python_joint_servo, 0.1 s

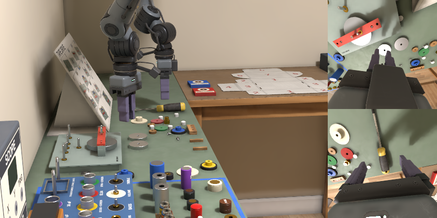R joints 29 17 -106 88 -45 -55 -30, 129 -30 71, 0 0 -100, -6 -100 0, 94. L joints 37 56 -97 94 -36 -30 82, 265 325 94, 0 0 -100, -54 -84 0, 20. Torso joints 716. Base. Camera 267 1793 526, -7 -96 -27, -100 8 -2
right.servo_j([0.507, 0.290, -1.848, 1.538, -0.787, -0.967, -0.527])
right.gripper.move(0.094)
left.servo_j([0.644, 0.973, -1.699, 1.642, -0.635, -0.528, 1.435])
left.gripper.move(0.020)
torso.move(0.716)
base.move(0.000, 0.000, 0.000)

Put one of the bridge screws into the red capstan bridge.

right.servo_j([0.507, 0.290, -1.849, 1.539, -0.786, -0.968, -0.527])
left.servo_j([0.542, 0.970, -1.624, 1.682, -0.619, -0.601, 1.754])
